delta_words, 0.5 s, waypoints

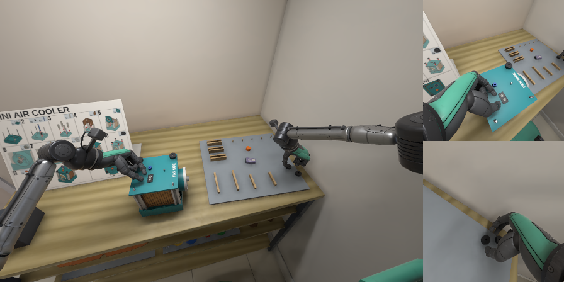R 353 568 480, 0 100 -1, 98 0 18, 37, tips 14 21 124, 24 73 125, 6 73 125, -10 40 66, -22 39 59. L -226 449 329, 60 77 -22, -4 -25 -97, 5, tips 15 -32 124, 16 -60 125, 6 -44 74, -10 -40 66, -22 -39 59. Base. Head -14 41. Camera 615, 0 67 74, 100 0 0

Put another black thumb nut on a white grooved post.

R left 1 down 6 away 4 tipaway 0 close 1t500500500i500500500m500500500r500500500l500500500 L left 1 down 18 near 2 tipnear 2 tipleft 1 open 18t500500500i492466501m499500500r500500498l501500500 B500500500 E500500
